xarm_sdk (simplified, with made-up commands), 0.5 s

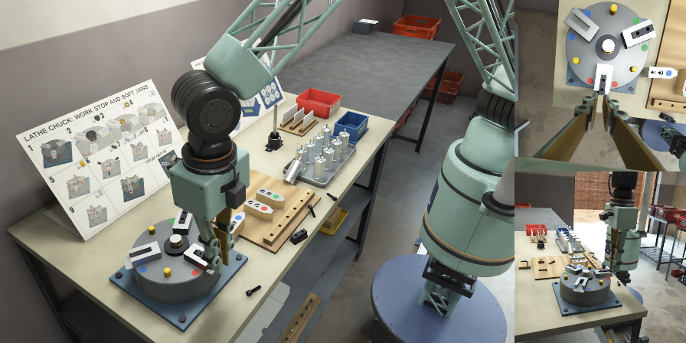R 439 756 122, 0 0 -100, 1 -100 0, 12. Base. Camera 94 1133 701, 45 -67 -58, -83 -56 1
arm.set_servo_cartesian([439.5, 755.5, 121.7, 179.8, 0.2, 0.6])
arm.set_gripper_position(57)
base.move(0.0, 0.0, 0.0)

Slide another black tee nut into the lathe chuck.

arm.set_servo_cartesian([445.3, 753.2, 126.2, 180.0, 0.1, 1.0])
arm.set_gripper_position(0)
base.move(-0.1, -0.1, 0.0)
